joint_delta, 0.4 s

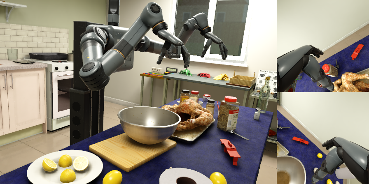R joints 34 51 -9 143 52 -115 56, 466 -195 424, 0 0 -100, 100 0 0, 96, tips 17 -13 122, 29 106 123, 6 107 125, -13 41 75. L joints 46 65 -19 122 61 -97 49, 570 235 445, 0 0 -100, -100 0 0, 96, tips 17 13 122, 29 -106 123, 6 -107 125, -18 -107 121. Torso joints 710. Base. Camera 746 -1129 509, -41 89 -22, 90 43 6

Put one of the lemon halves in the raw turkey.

R468527520502512534485496t500507502i499493501m500492500r500500492 L500500499502499499501500 B500500500
